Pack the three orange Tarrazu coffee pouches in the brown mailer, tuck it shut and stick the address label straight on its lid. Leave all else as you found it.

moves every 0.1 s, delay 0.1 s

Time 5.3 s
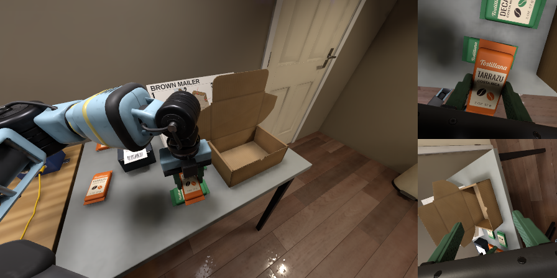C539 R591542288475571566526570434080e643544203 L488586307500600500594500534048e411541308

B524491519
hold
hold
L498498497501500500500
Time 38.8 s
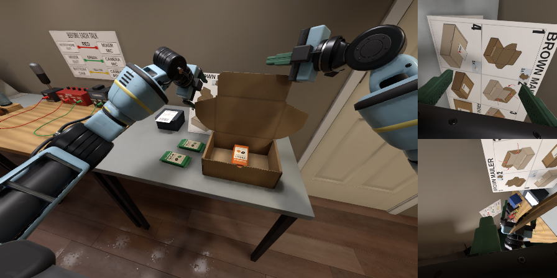C539 R548521370442522579492594468000e602554269 L492557396534567566531426560108e428559310

hold
hold
R499505497
R497511493e508507493
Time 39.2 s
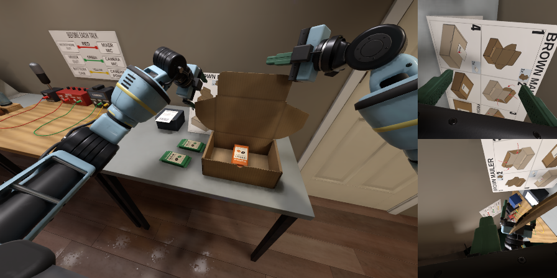C539 R548521370442522579492594468000e602554269 L492557396534567566531426560108e429559310

R497512488502500499500
R497509483505500499500
R495507480507500499500
R495503478509500498500
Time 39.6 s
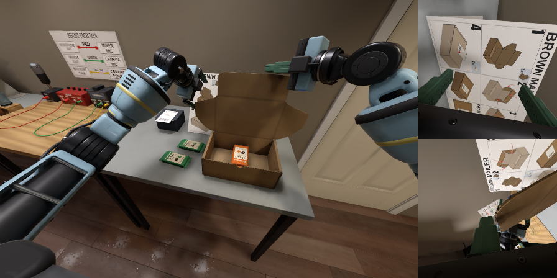C539 R546526364443519580494596473000e608561264 L492558397534567566531426560108e429559310

R495504478510500497500
R495508479510500497500
R496513481509500498500
R496518483507500498500
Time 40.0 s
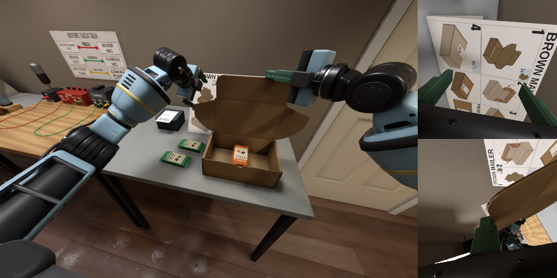C539 R544527355443509582497599487000e611567260 L492558397534567566531426560108e429559310

R497524486504500498500
R498530490501500499500
R500536496
R500535498496500500500
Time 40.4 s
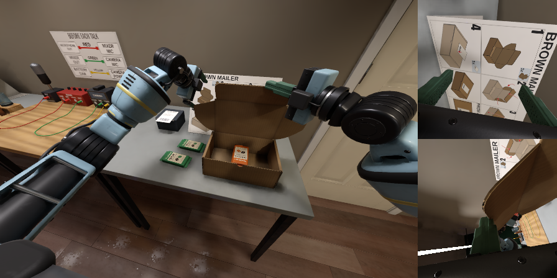C539 R542535346443501582498600498000e613579252 L492557397534567566531426560108e429560311

R500530498493500500500e504507491
R501528499488500502500
R502528506483500503500
R503527512479500504500
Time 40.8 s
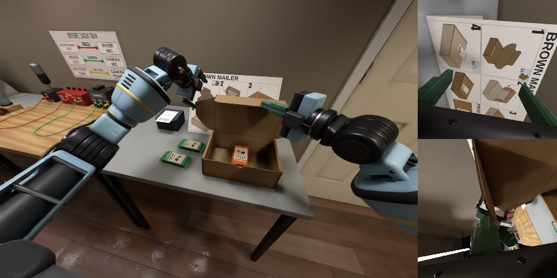C539 R541547345443510581496599485000e614581250 L492557397534567566531426560108e429559310

R503521513480500504500
R503513511485500503500
R501501503492500501500
R499490495
